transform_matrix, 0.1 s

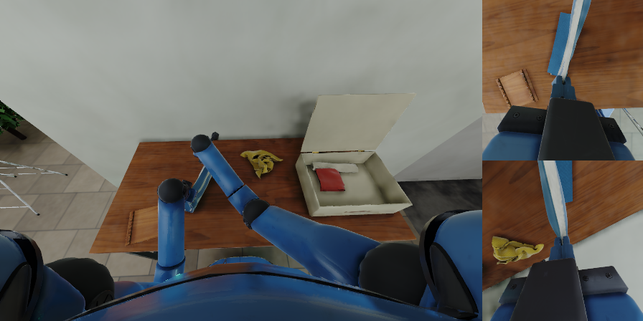R 600 141 223, 38 6 -92, 30 94 18, 4. L 414 211 223, 38 6 -92, -29 -94 -18, 4. Base. Camera 104 -3 873, 60 -3 -80, -4 -100 0
right matrix: -0.875 0.296 0.384 0.600 0.343 0.938 0.058 0.141 -0.343 0.182 -0.922 0.223; gripper: 0.004
left matrix: 0.878 -0.290 0.381 0.414 -0.338 -0.939 0.063 0.211 0.340 -0.184 -0.922 0.223; gripper: 0.004
base: 0.000 0.000 0.000

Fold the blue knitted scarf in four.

right matrix: -0.882 0.295 0.368 0.596 0.345 0.935 0.076 0.128 -0.322 0.194 -0.927 0.209; gripper: 0.000
left matrix: 0.883 -0.294 0.366 0.409 -0.341 -0.937 0.071 0.197 0.322 -0.188 -0.928 0.211; gripper: 0.000
